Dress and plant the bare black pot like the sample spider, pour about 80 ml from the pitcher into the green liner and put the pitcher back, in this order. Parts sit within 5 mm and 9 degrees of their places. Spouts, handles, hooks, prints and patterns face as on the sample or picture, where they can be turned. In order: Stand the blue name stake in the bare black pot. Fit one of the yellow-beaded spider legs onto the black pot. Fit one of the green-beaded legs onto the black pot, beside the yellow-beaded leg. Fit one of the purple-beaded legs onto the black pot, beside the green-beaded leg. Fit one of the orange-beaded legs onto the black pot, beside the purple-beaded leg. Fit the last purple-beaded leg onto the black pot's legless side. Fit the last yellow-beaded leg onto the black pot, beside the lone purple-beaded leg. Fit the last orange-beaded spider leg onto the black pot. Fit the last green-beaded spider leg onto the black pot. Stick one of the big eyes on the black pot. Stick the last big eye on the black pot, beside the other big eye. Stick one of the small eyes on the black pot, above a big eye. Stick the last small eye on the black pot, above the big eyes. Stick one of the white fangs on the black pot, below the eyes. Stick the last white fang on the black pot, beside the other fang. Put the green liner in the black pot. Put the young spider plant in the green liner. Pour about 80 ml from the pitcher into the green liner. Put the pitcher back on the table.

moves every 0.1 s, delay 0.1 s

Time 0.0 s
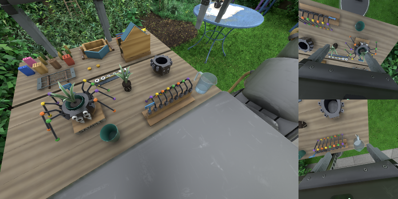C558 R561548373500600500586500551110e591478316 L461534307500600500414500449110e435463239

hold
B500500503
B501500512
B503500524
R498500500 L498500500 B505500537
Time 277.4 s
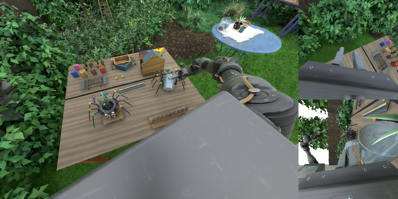C558 R538645390405519474507591541007e592585348 L342590305431569521528500596028e373503249

hold
R500498501499500501500
hold
R500498501499500500500
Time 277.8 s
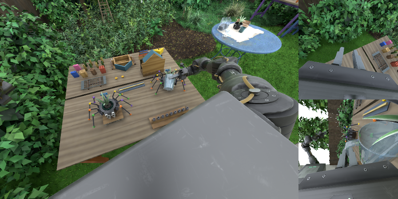C558 R538644390405518473507592539007e592585348 L342590305431569521528500596028e373503249

R500499501499500500500
hold
R500499500499500500500
R500498500499500500500
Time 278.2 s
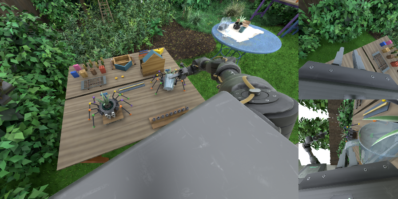C558 R538644391405518473507592538007e591585348 L342590305431569521528500596028e373503249

hold
R500499500499500501500
R500499501
R500499501499500500500
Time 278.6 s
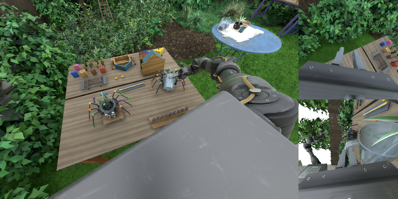C558 R538644391405517473506593537007e590585349 L342590305431569521528500596028e373503249

R500499499501500500500
R500502497503500499500
R499505494506500499500
R499507492508500498500
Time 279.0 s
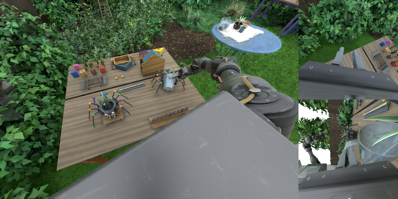C558 R538644390405518473507592539007e591585348 L342590305431569521528500596028e373503249

R498508490510500498500
R499508490511500498500
R498507489510500499500
R499505490509500499500
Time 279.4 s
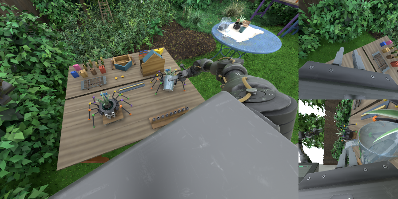C558 R537648387406524476509586551007e597585345 L342590305431569521528500596028e373503249

R498502489508500499500
R499498490506500499500
R499497493503500499500
hold
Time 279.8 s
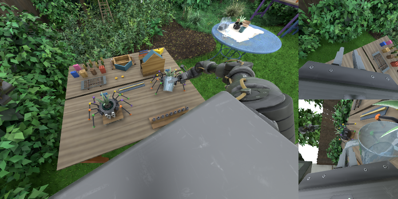C558 R537648383406527478510581558007e604585341 L342590305431569521528500596028e373503249

hold
hold
hold
hold
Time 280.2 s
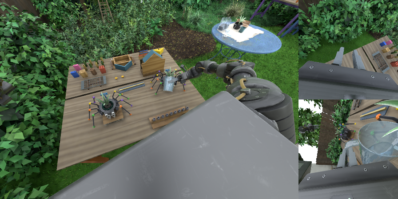C558 R537648383406528479511580559007e605585340 L342590305431569521528500596028e373503249

hold
hold
hold
hold
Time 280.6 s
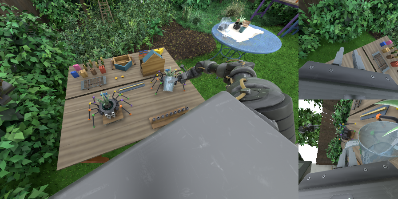C558 R537648383406528479511580559007e605585340 L342590305431569521528500596028e373503249

hold
hold
hold
hold
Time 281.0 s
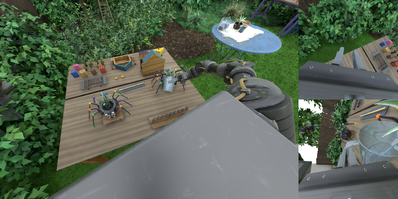C558 R537648383406528479511580559007e605585340 L342590305431569521528500596028e373503249

hold
hold
hold
hold
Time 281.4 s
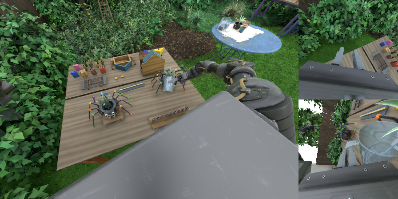C558 R537648383406528479510580559007e605585340 L342590305431569521528500596028e373503249

hold
hold
hold
hold
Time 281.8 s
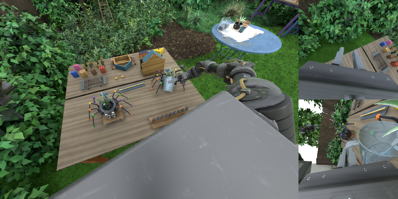C558 R537648383406528479510580559007e605585340 L342590305431569521528500596028e373503249

hold
hold
hold
hold
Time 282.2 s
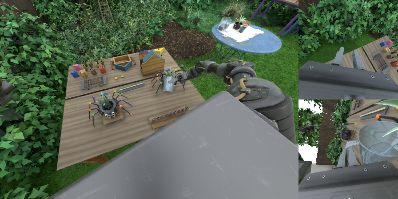C558 R537648383406528479511580559007e605585340 L342590305431569521528500596028e373503249

hold
hold
hold
hold
